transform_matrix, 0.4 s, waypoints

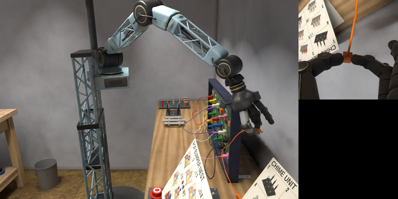R 671 -725 349, 36 -24 -90, 69 72 8, 14, tips 0 -22 158, 30 95 176, 0 16 160, -30 94 177. Base. Camera 187 -1568 753, 7 96 -28, 100 -9 -5
matrix: -0.633 0.688 0.355 0.671 0.650 0.722 -0.239 -0.725 -0.421 0.079 -0.904 0.349; gripper: 0.014; thumb: 0.000 -0.022 0.158; index: 0.030 0.095 0.176; middle: 0.000 0.016 0.160; ring: -0.030 0.094 0.177
base: 0.000 0.000 0.000

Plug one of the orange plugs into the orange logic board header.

matrix: -0.633 0.688 0.355 0.677 0.650 0.722 -0.239 -0.731 -0.420 0.079 -0.904 0.427; gripper: 0.000; thumb: 0.000 -0.016 0.154; index: 0.030 0.093 0.177; middle: 0.000 0.011 0.158
